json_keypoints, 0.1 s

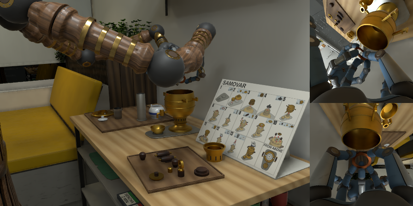R 766 10 268, 1 71 -71, -70 51 50, 54, tips 0 -36 178, 37 0 178, 0 37 178, -36 0 178. L 766 37 288, -1 -72 -70, 2 70 -72, 16, tips 0 17 179, 146 0 157, 0 -18 179, -140 0 163. Base. Camera 38 -1150 451, 44 87 -22, 89 -46 -4
{"right": {"points": [765.4, -74.3, 353.2, 792.1, -8.4, 249.7, 740.2, 29.3, 286.8], "thumb": [0.0, -36.3, 178.0], "index": [37.3, 0.1, 177.6], "middle": [-0.3, 37.4, 177.7], "ring": [-36.4, 0.1, 177.7]}, "left": {"points": [767.2, 123.5, 371.7, 766.4, 50.0, 275.1, 765.7, 24.9, 301.0], "thumb": [0.0, 17.3, 179.3], "index": [146.2, 0.1, 157.1], "middle": [0.1, -18.3, 179.2], "ring": [-140.0, -0.2, 162.7]}, "base": [0.0, 0.0, 0.000]}

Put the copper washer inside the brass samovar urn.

{"right": {"points": [765.3, -74.2, 353.4, 786.8, -4.5, 253.6, 745.3, 25.6, 283.3], "thumb": [0.0, -23.2, 172.4], "index": [18.7, 0.1, 169.9], "middle": [-0.3, 17.3, 169.2], "ring": [-17.3, 0.2, 169.3]}, "left": {"points": [767.1, 122.1, 370.8, 766.3, 44.9, 278.0, 765.8, 27.2, 296.3], "thumb": [0.0, 11.3, 179.3], "index": [146.3, 0.1, 157.0], "middle": [0.1, -12.3, 179.2], "ring": [-145.0, -0.2, 157.9]}, "base": [-0.1, 0.0, 0.000]}
